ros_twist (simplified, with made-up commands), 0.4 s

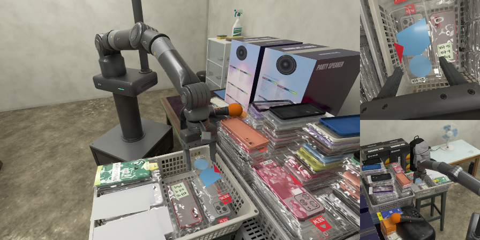R 437 754 282, 15 18 -97, 78 -62 0, 81. Camera 840 898 715, -74 -40 -53, -46 89 -3

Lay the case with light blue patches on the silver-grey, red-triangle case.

twist: {linear: {x: -0.012, y: 0.018, z: -0.123}, angular: {x: -0.02, y: 0.00, z: -0.20}}
gripper: {position: 0.075}
